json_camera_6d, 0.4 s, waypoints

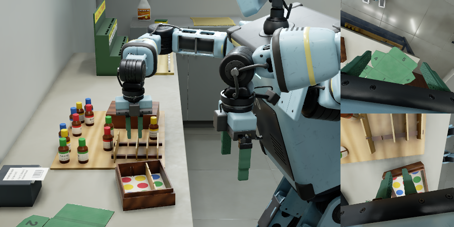R -113 65 1558, 0 93 36, 99 -4 11, 23. L 136 101 1047, 0 93 37, 18 36 -91, 110. Base. Camera 761, 0 -93 -37
{"right": {"position": [-0.113, 0.065, 1.558], "rotation": [-0.123, -0.356, 0.926, 0.992, -0.045, 0.114], "gripper": 0.023}, "left": {"position": [0.136, 0.101, 1.047], "rotation": [0.983, -0.065, 0.170, 0.182, 0.361, -0.915], "gripper": 0.110}, "base": [0.000, 0.000, 0.000]}

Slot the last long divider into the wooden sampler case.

{"right": {"position": [-0.184, 0.020, 1.697], "rotation": [-0.004, -0.363, 0.932, 1.000, 0.002, 0.005], "gripper": 0.023}, "left": {"position": [0.136, 0.101, 1.047], "rotation": [0.983, -0.065, 0.170, 0.182, 0.361, -0.915], "gripper": 0.110}, "base": [0.000, 0.000, 0.000]}
